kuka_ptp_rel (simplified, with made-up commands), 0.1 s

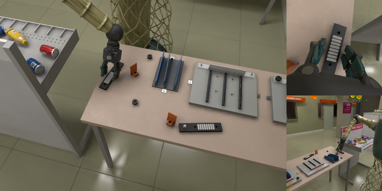R joints 127 70 10 121 -133 -56 -57, 536 -561 31, 21 -34 -92, -84 -53 1, 58. Torso joints 807. Base. Camera 1289 -841 990, -47 31 -83, 54 84 1

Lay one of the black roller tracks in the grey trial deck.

PTP_REL {A1 -0.15, A2 -0.04, A3 0.07, A4 0.04, A5 -0.31, A6 -0.14, A7 0.29}
